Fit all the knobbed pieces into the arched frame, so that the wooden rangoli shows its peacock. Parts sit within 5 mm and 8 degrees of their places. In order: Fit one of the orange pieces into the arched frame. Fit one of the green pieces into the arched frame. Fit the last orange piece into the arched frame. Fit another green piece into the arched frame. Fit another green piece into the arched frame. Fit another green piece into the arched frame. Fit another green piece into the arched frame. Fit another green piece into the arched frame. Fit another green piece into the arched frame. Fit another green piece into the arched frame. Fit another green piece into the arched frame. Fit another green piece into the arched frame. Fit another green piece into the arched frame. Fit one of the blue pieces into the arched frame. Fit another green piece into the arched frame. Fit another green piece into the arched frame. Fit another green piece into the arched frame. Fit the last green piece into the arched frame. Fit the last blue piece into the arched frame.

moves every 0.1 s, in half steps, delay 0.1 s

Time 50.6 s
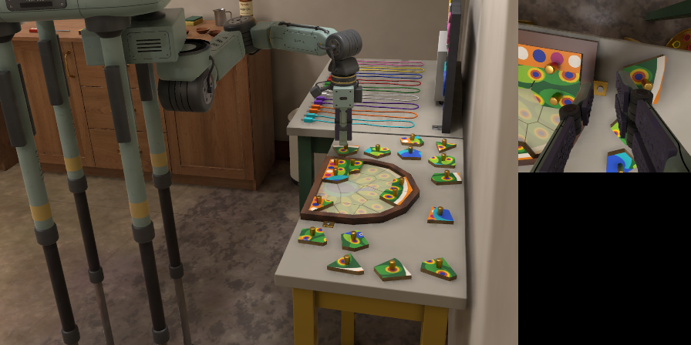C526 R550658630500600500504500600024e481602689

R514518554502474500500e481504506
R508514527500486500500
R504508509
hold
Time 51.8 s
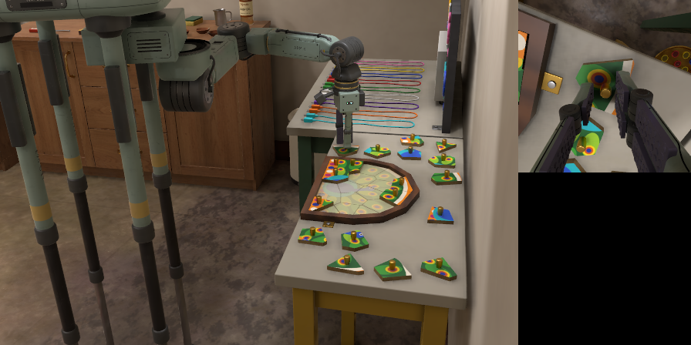C526 R552667638500600500492500600024e478606690

hold
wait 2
R500500500500500500476
hold
hold
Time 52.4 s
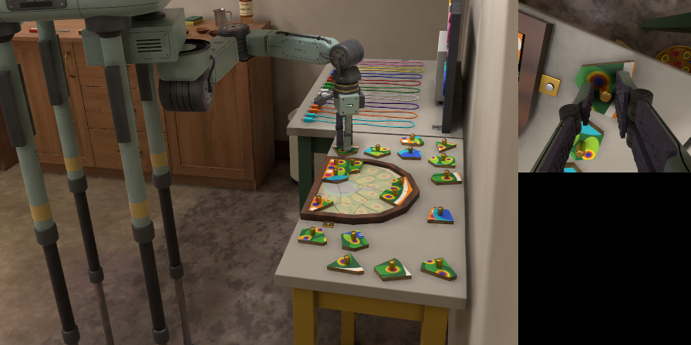C526 R552668638500600500492500600023e478607690

hold
hold
hold
hold
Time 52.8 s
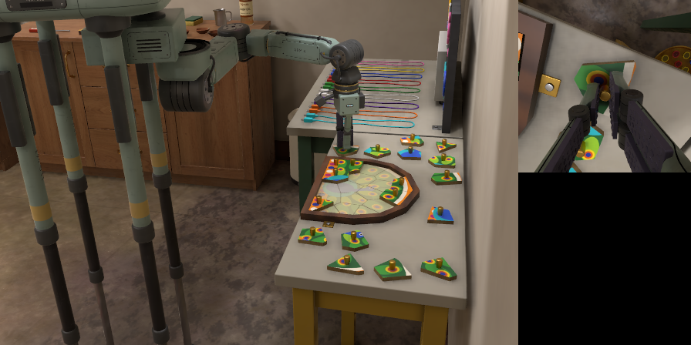C526 R552668638500600500492500600010e478607690

hold
R500486500
R502462498
R508448488500508500500
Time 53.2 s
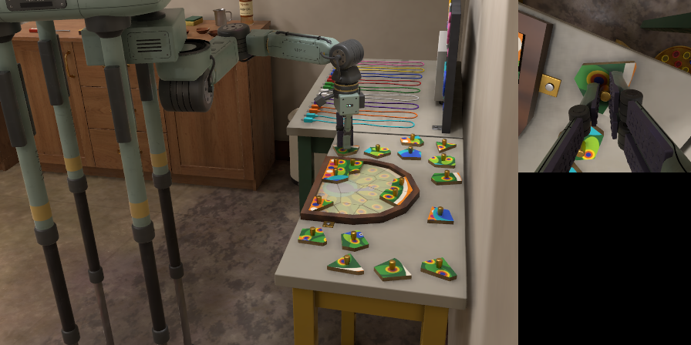C526 R552667638500600500492500600009e478607690

R516452470502520500500e530470487
R525468447500534500500e550476478
R534484424500548500500
R541496411500556500500
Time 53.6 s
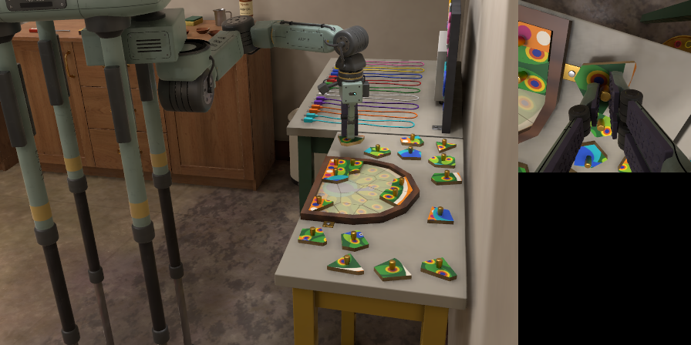C526 R555657631500600500505500600009e484602687

R542500406500558500500
R543500408500558500500e581498451
R543500410500558498500
R540500415500554498500
